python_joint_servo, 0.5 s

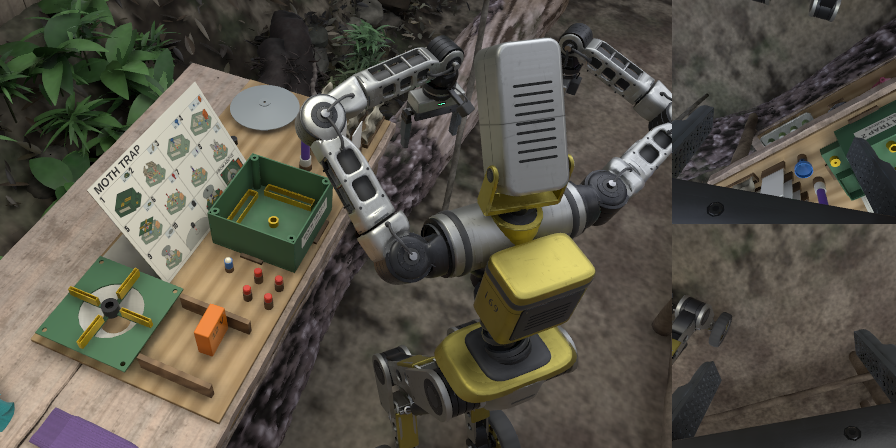R joints 103 72 -84 102 -82 108 -7, 400 -372 252, 0 0 -100, 63 -78 0, 110. L joints 124 18 -88 99 -56 97 -97, 340 15 340, 0 0 -100, 0 100 0, 110. Torso joints 348. Base. Camera -565 637 1289, 59 -27 -76, -37 -93 3
right.servo_j([1.804, 1.256, -1.458, 1.782, -1.424, 1.877, -0.126])
right.gripper.move(0.110)
left.servo_j([2.157, 0.317, -1.536, 1.720, -0.984, 1.691, -1.691])
left.gripper.move(0.110)
torso.move(0.348)
base.move(0.000, 0.000, 0.000)

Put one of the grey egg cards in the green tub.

right.servo_j([1.804, 1.257, -1.458, 1.786, -1.423, 1.877, -0.124])
left.servo_j([2.158, 0.317, -1.536, 1.721, -0.983, 1.691, -1.690])
base.move(0.141, 0.000, -0.001)
